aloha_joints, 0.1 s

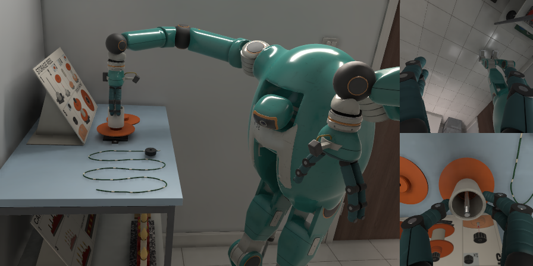R joints 69 86 -62 86 96 -86 -49, 459 -468 112, 0 0 -100, 41 91 0, 49, tips 0 -33 145, 12 33 146, -12 33 146. L joints 62 104 -44 127 -72 89 -47, 315 364 186, 0 0 -100, 0 -100 0, 126, tips 0 75 145, 12 -74 147, -12 -74 147. Torso joints 487. Base. Camera 897 756 554, -52 -77 -37, -85 52 9
[1.086, 1.808, -0.776, 2.211, -1.261, 1.547, -0.822, 1.00, 0.000, 0.075, 0.145, 0.012, -0.074, 0.147, -0.012, -0.074, 0.147, 1.206, 1.493, -1.091, 1.508, 1.680, -1.498, -0.849, 0.39, 0.000, -0.033, 0.145, 0.012, 0.033, 0.146, -0.012, 0.033, 0.146, 0.487, 0.000, 0.000, 0.000]

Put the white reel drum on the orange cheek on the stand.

[1.086, 1.808, -0.776, 2.211, -1.261, 1.547, -0.822, 1.00, 0.000, 0.075, 0.145, 0.012, -0.074, 0.147, -0.012, -0.074, 0.147, 1.197, 1.490, -1.092, 1.509, 1.676, -1.488, -0.848, 0.27, 0.000, -0.005, 0.136, 0.012, 0.010, 0.140, -0.012, 0.010, 0.140, 0.487, 0.000, 0.000, 0.000]
